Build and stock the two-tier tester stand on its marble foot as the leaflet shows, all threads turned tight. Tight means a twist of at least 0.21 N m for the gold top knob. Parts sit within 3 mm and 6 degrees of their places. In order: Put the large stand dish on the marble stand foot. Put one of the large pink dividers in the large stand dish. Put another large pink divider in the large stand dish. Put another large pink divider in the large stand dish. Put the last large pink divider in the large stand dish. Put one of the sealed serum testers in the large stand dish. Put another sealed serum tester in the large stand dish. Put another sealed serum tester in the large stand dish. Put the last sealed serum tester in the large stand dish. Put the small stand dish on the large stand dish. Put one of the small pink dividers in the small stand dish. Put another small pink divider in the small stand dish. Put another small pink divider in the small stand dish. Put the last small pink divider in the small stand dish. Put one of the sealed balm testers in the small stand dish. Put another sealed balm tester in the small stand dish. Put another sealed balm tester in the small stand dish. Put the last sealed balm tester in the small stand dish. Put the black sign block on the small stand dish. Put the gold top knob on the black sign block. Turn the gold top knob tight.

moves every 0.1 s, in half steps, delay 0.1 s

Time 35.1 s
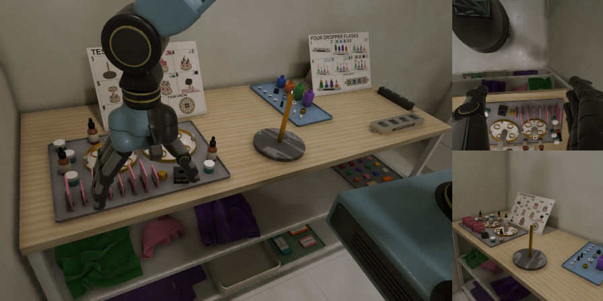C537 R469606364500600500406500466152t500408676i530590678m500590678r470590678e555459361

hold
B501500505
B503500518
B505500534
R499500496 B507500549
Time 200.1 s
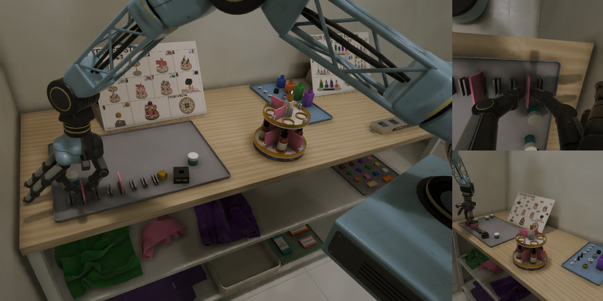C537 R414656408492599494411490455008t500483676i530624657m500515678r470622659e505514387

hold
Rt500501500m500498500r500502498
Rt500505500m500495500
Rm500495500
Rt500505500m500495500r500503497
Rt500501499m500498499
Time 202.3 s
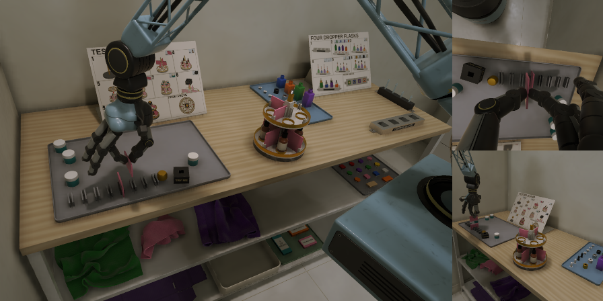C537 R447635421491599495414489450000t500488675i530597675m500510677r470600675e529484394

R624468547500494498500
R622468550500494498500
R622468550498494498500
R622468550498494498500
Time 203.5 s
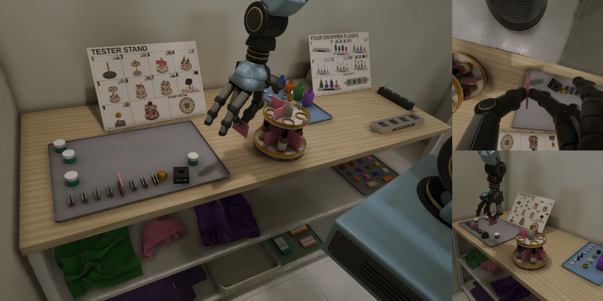C537 R524615449491599493423488438000t500488675i530595676m500510677r470599675e582457402

R614472551500494498500
R606480554500494498500
R597484557
R585492561500498498500
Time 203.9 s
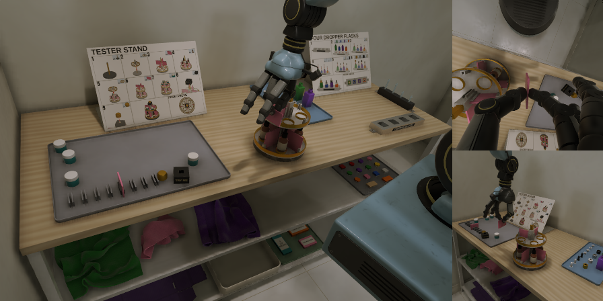C537 R548609460491599492426488434000t500488675i530595676m500510677r470599675e595453401

R573498561500498498500
R563504560
R557506559
R548508558e510516531
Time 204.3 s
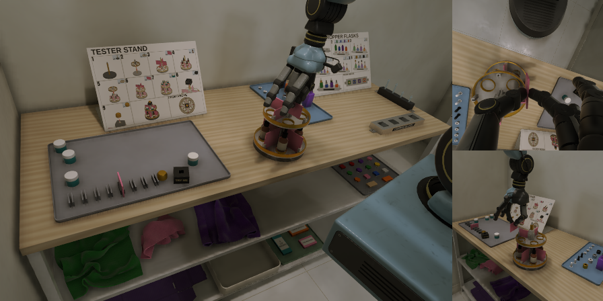C537 R564609472492599492427488433000t500488675i530595676m500510677r470599675e602455406

R542508555500500500500e508516531
R530508542
R522506529
R510502515
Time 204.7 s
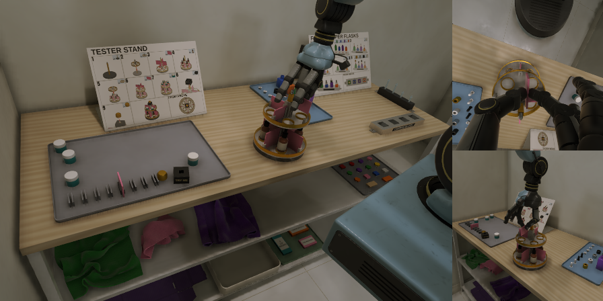C537 R573610483492599491427488433000t500488675i530595676m500510677r470599675e605458413

R503500504
hold
hold
hold
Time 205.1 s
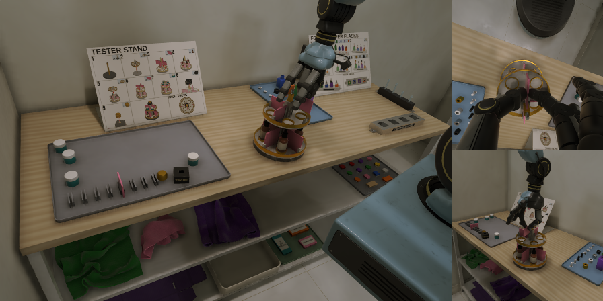C537 R575611485492599491427488433000t500488675i530595676m500510677r470599675e605459414

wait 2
R494506503502498498500
R489514508504498497500
R491518507
R496518503502500502500
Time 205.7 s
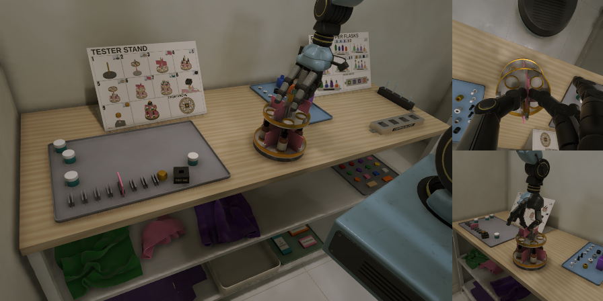C537 R573613486493600493427490432000t500488675i530595676m500510677r470599675e604459415

R500518500505500503500
R500520500
R500520500502500502500
R500520500
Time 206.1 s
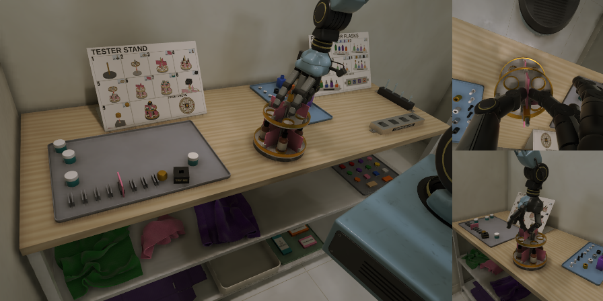C537 R573617486492600495427490432000t500488675i530595676m500510677r470599675e604461417

R500524500500500500500
R500526500498500498500
R500524500
R500516500498500498500
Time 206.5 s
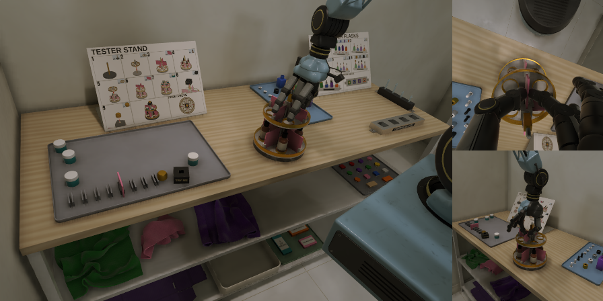C537 R573622486492600494427490432000t500488675i530595676m500510677r470599675e603463420

R500508500
R498502500500500498500
hold
R500500500
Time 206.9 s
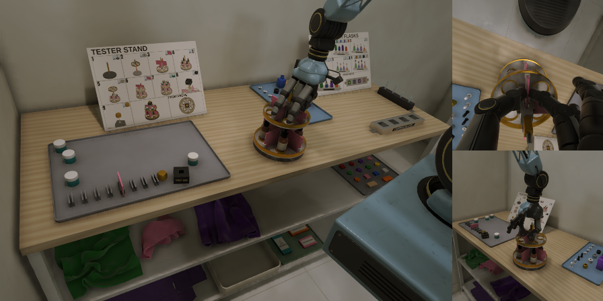C537 R573623486493600493427490432000t500488675i530595676m500510677r470599675e603465422

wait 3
Rt500505498m500492497
Rt500501500m500499500
Rt500499500m500501500
hold
Rt500499500m500500499
Rt500499500m500501500
Rt500498500
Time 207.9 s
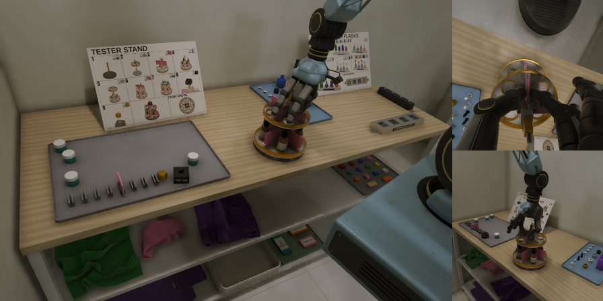C537 R573623486493600493427491432002t500486675i530595676m500512678r470599675e602464422

Rm500501500
hold
Ri500511494m500502500r500509494
Rt500499500i500520489r500515491
Ri500520488r500519487
